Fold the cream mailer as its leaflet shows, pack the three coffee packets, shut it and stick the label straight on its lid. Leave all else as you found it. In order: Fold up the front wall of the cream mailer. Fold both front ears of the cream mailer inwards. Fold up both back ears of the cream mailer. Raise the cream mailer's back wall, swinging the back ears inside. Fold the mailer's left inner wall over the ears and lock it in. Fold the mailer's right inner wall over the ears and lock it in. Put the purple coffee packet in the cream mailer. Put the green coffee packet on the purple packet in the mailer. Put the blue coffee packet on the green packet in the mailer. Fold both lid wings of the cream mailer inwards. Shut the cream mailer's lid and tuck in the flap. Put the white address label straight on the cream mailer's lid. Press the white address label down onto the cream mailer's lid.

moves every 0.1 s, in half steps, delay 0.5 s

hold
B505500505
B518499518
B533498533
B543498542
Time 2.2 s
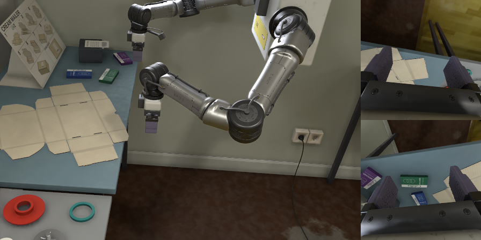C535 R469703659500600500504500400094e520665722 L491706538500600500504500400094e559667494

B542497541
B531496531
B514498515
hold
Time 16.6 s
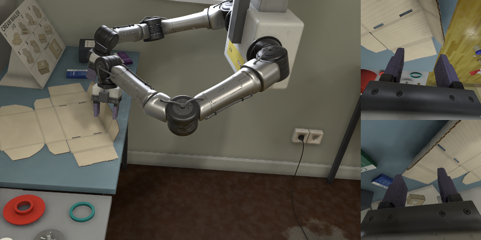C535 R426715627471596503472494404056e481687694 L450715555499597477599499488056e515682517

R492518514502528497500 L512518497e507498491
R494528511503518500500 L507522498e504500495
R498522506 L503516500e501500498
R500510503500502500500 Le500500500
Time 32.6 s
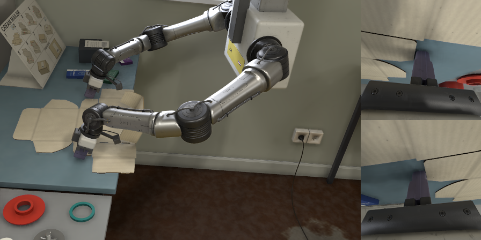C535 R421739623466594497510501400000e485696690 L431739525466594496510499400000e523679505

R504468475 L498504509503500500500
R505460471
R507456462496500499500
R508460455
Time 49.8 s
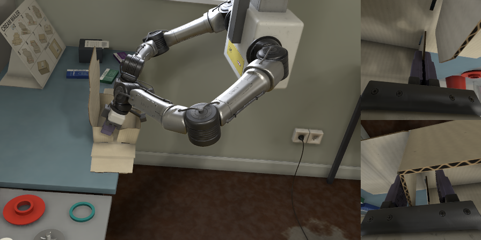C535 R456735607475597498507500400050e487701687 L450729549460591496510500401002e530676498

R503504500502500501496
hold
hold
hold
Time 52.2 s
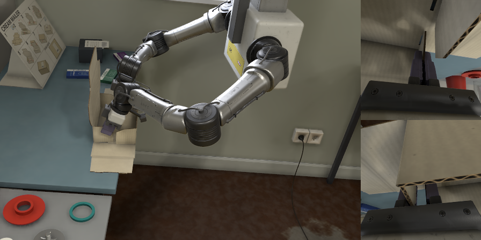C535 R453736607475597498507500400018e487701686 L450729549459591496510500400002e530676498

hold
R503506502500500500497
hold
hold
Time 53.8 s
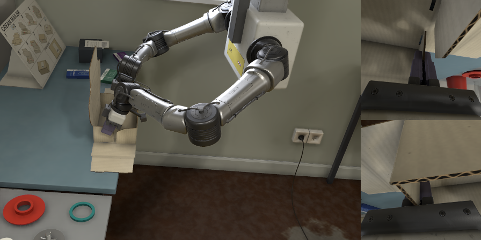C535 R453736607475597498507500400003e487701686 L450729550459591496509500400002e530676498

hold
hold
hold
hold
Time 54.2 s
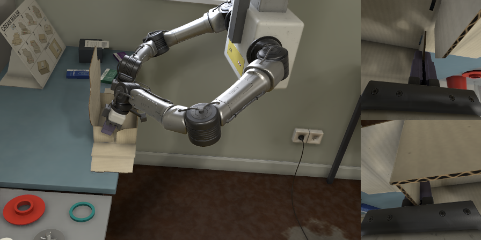C535 R453736607475597498507500400003e487701686 L450729550460591496509500400002e530676498

hold
L503494500
L504484498500498497500
L502466497
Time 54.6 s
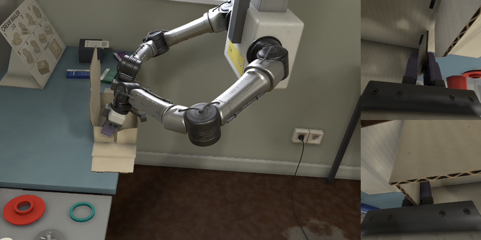C535 R453736607475597498507500400003e487701686 L450729550459591496509500400014e530676498

R502504501 L500450500
L506452477501500496497
L511470435501502486500
L520490404502502476500
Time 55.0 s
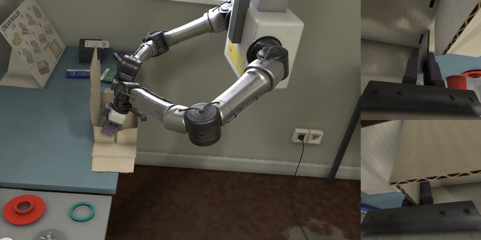C535 R453736607475597498507500400003e487701687 L450728549460591496510500400014e530675498

L528504394503502474500e538482469
L531520397503502474497e538488471
L531532400501502473500
L527544409500502474497
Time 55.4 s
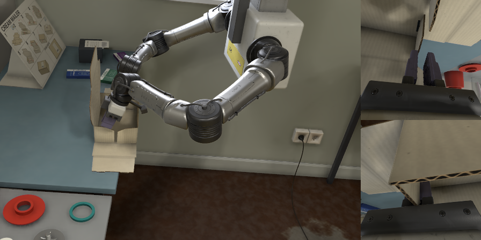C535 R453736608475597498508500400003e487701687 L451718546463593496510500400014e531671496

L519558425500502477500
L513560442501502480500
L507546462501502486500
L503528480
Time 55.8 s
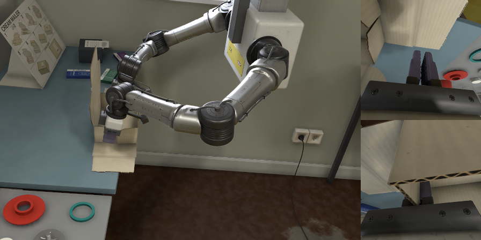C535 R454736608475597498507500400003e487701687 L457720523481598498508500400006e538668490

L501512493500500497500
L501504498
hold
hold
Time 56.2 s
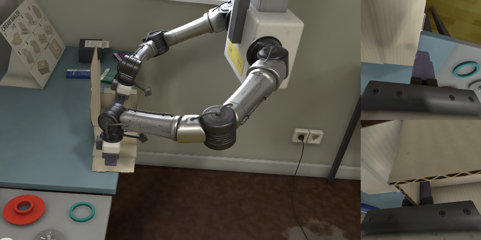C535 R454736608475597498507500400003e487701687 L460732508498600500506500400000e540671489

L507518501
L513536503500498500500
L512536504
L505524507
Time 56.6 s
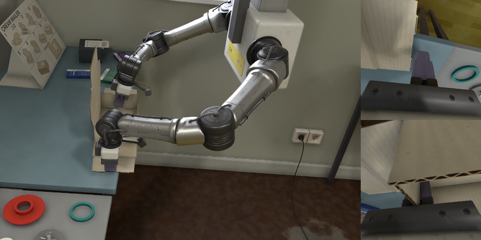C535 R454736608475597498507500400003e487701687 L461734506500600500506500400000e539672490

L501512508
L500504510
L498504516
L499502520e493494502
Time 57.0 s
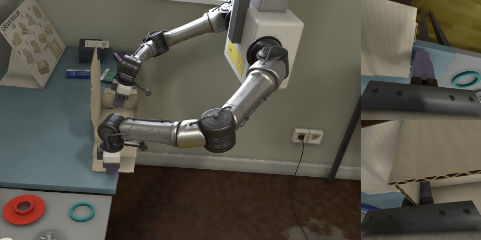C535 R454736608475597498507500400003e487701687 L462739507500600500507500400000e540674490

L500494516
L500480513
L500460513
L498446516
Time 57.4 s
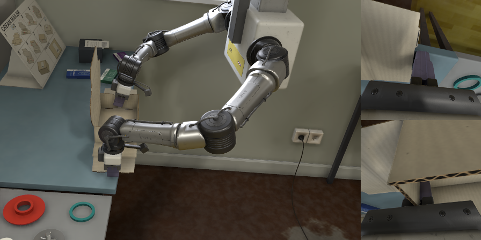C535 R454736607475597498508500400003e487701687 L462741507500600499507499400000e540675490

L497442526
L497446536
L497462546
L496482553
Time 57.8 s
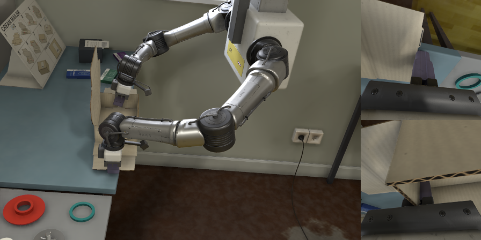C535 R453736608475597498508500400003e487701687 L462738509500600499507499400000e539674490

L496496556
L498504560
L498490554e479492514
L498474547501500498540
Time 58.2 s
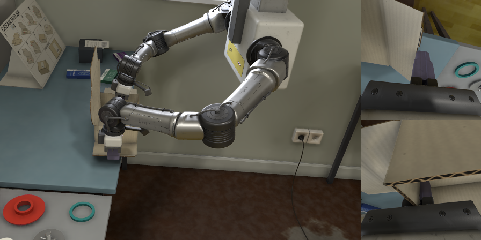C535 R453736608475597498507500400003e487701687 L462726514500600499507499400000e539670490

L498470542500500500540
L499474540500500500540
L499480537500500500540
L497484539502500501540
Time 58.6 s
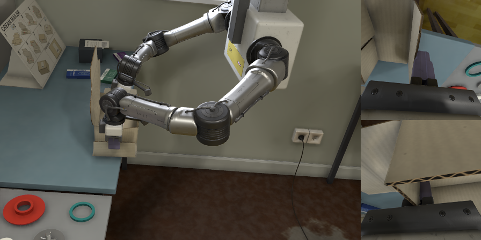C535 R453736608475597498507500400003e487701687 L461725526500600499507499400000e536670492

L499488543502500501540
L501492544501500498540
L504500544501500498539
L503506541500500500500
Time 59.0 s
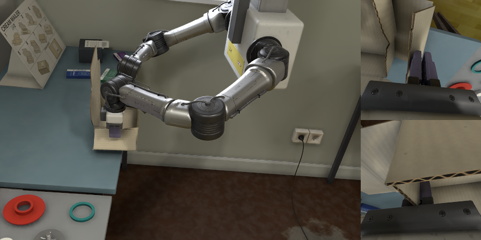C535 R453736608475597498507500400003e487701687 L460719535500600499507499400009e532667494

L505514535
L506520528
L506528518
L506532512500502500474
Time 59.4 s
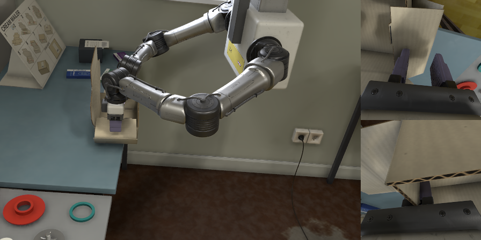C535 R453736608475597498508500400003e487701687 L460716544500600500508500400045e528667497

L504534508
L502534507
L502534504e494508508
L502532501
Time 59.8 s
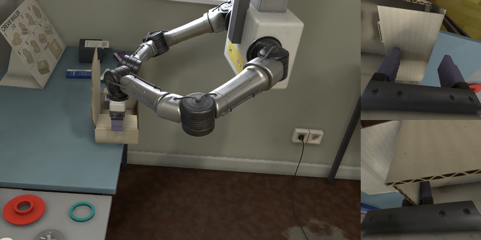C535 R454736608475597498508500400003e487701687 L461719551500600500508500400070e525669500

L503530490496500499500
L504532475491500498500
L504524470488500498500
L504518470487500500500
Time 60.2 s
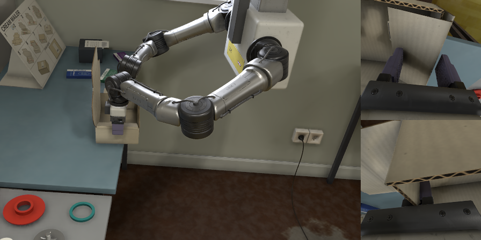C535 R454736608475597498508500400003e487701687 L461726553500600500507500400056e525672502

L502512471487500500500
L504510470488500498500
L504506475493500499500
R500504503502502501500 L502506481
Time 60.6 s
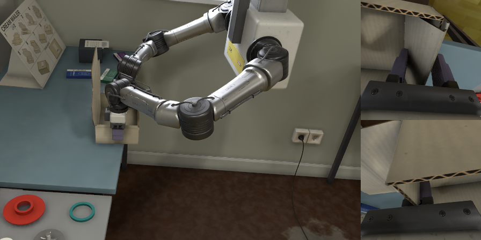C535 R454736607475597498508500400003e487701687 L461732550501600496507496400044e525674502

L502512484
L503516487
L506522489
L507526491
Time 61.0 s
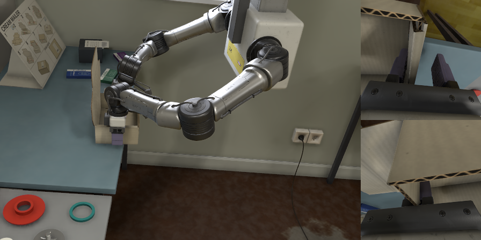C535 R454736607475597498508500400003e487701686 L461734545501599489507489401045e525674502

L507526491
L509526492
L509530495
L512532497
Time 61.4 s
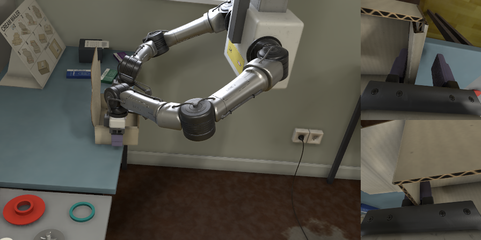C535 R454736607475597498508500400003e487701686 L461735545501599490507490401045e526674501

hold
hold
hold
hold
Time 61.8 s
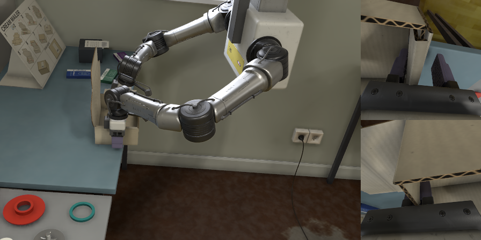C535 R454736607475597498508500400003e487701686 L462737544501599490508490401044e526675502

hold
R501504508500502500507 L508506503500502500500
R501504508502502501511 L504488508503502500500
L499484507
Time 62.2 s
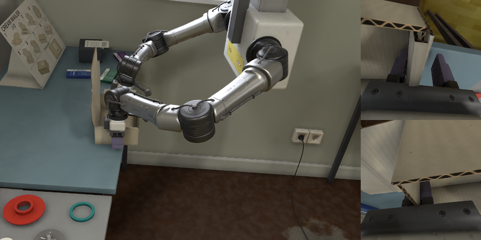C535 R454736607475597498508500400003e487701686 L462737544501599490508490401044e526676502

L498490503499500502500
hold
R500498500 L500498500502500501497
R503478500 L500500510510500500500
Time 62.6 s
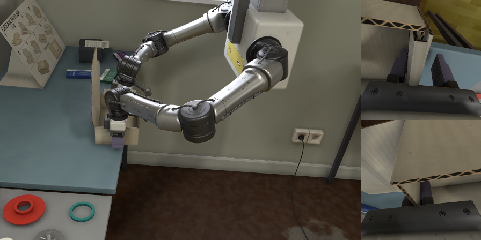C535 R454736607475597498508500400003e487701686 L462737545501600491507491401044e526676502

R501450498 L498500519517500501500
R497422500 L497498520513500500497
R498414506498500499497 L499498514504500501500e495496503
R496438543501500493500e487466536 L498500509502500501497
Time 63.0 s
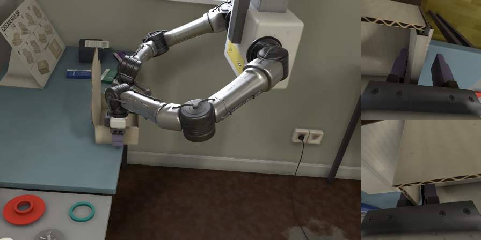C535 R454736608474597499507501400014e487701686 L462735546501600491507491401044e526675502

R497474584503500487500e492464578
R496500607502500484500e502474597 L500502503500500500497
R495512609501500483500e516492595 L502502504
R496526602501500483497e525504587 L503504500500500500497
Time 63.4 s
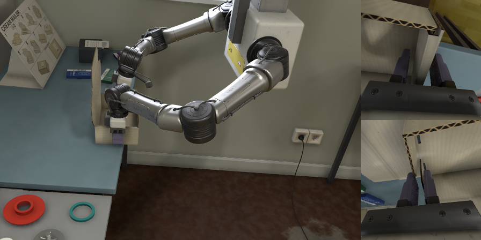C535 R454723608474597498507500400014e485697686 L461735549501600500507500400038e526676501

R496538594501500483500 L502506497
R498552583501500483497 L501506498500500500497
R498560567501500486500
R499554546502500488500 L500502500500500500497
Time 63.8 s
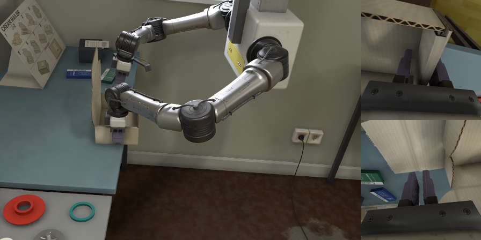C535 R453718626483599499507501400011e483690700 L461735550500600500507500400032e526675502

R500538528501500493500
R499518514 L500500497500500500497
R499506504
L500500500500500500497
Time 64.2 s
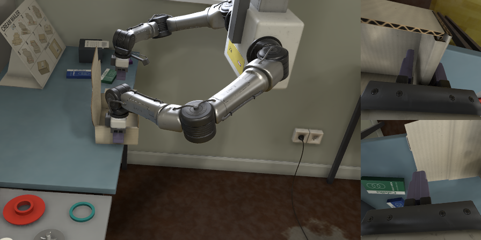C535 R452727645496600500508500400000e489692716 L462736550500600500507500400026e526676501

hold
L500500500500500500497
hold
R498500499 L500500500500500500497
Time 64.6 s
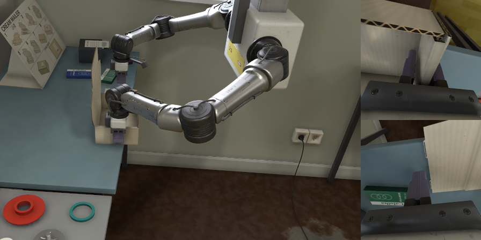C535 R452734651500600500508500400000e493694721 L462736550500600500507500400020e526676501

L500500500
R500498497 L500500500500500500497
hold
R500500500
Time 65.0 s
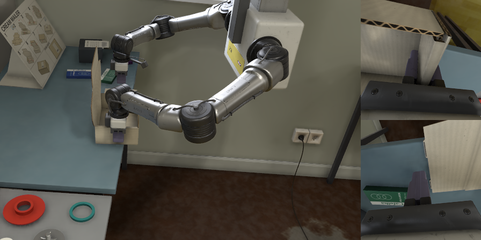C535 R452734650500600500508500400000e493694721 L462736550500600500507500400014e526676501

hold
R502512501
R504532498
R505538497
